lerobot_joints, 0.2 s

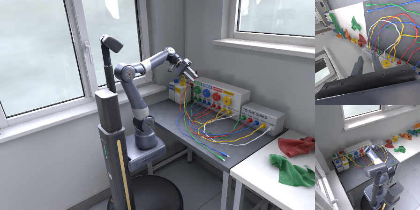R joints -3 -10 87 -48 84 -17, 366 -147 361, 29 -72 -63, -16 61 -77, 28. Torso joints 369. Base. Camera -585 -1111 812, 51 75 -42, 81 -59 -6
{"j1.pos": -3.1, "j2.pos": -10.0, "j3.pos": 87.4, "j4.pos": -47.7, "j5.pos": 83.9, "j6.pos": -16.9, "grip.pos": 25, "t1.pos": 368.9, "forward.pos": 0.0, "left.pos": 0.0, "turn_left.pos": 0.0}

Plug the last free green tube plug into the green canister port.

{"j1.pos": 6.5, "j2.pos": -12.2, "j3.pos": 93.1, "j4.pos": -46.1, "j5.pos": 77.7, "j6.pos": -8.0, "grip.pos": 25, "t1.pos": 368.9, "forward.pos": -0.2, "left.pos": 0.0, "turn_left.pos": 0.0}
